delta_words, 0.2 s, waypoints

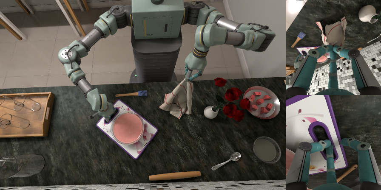R -249 973 249, -2 100 1, -7 -2 100, 19, tips 0 -16 143, 21 17 146, -6 -8 141. L 202 722 361, -10 95 -28, 99 6 -14, 1, tips 0 8 147, 7 -4 147, -7 -5 147. Base. Camera 1899, -4 93 36, 100 4 0

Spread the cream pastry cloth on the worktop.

R right 5 down 2 near 2 ccw 1 tipright 1 close 14t500513493i472478483m524497485 L up 7 near 1 tipnear 1 open 35t500473481i467518471m533520471 B500500499
